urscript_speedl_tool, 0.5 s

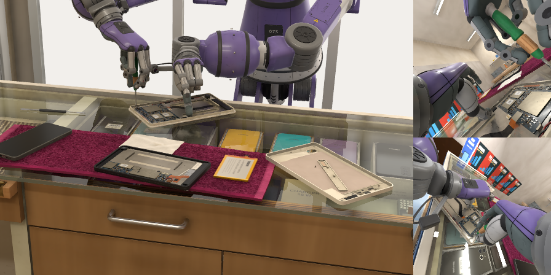R -150 473 1423, 5 99 -14, 73 -13 -67, 13, tips 15 33 125, 24 61 125, 6 61 125, -10 40 66. L -32 493 1348, 13 64 -75, 2 76 65, 45, tips 12 -7 123, 15 -90 124, 6 -44 74, -10 -40 66. Camera 538, 1 39 92, 100 -2 0

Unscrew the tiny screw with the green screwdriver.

speedl(in_tool([0.002, 0.001, 0.002, 0.13, -0.20, 1.51]), a=5) # right
rq_move(222) # right
set_thumb([0.000, 0.000, 0.000]) # right
set_index([0.000, 0.000, 0.000]) # right
set_middle([0.000, 0.000, 0.000]) # right
set_ring([0.000, 0.000, 0.000]) # right
speedl(in_tool([0.000, 0.000, 0.000, 0.00, 0.00, 0.00]), a=5) # left
rq_move(128) # left
set_thumb([0.000, 0.000, 0.000]) # left
set_index([0.000, 0.000, 0.000]) # left
set_middle([0.000, 0.000, 0.000]) # left
set_ring([0.000, 0.000, 0.000]) # left
